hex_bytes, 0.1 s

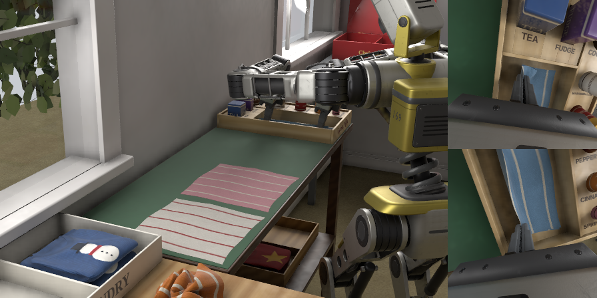R 333 634 1988, -14 96 26, 45 -17 88, 2. L 157 635 2066, -14 96 26, 45 -17 88, 2. Base. Camera 678, 0 34 94, 100 -1 0

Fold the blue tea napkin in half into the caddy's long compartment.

7FA7DF828800800800FFF7F57DE823800800800FFF800800800
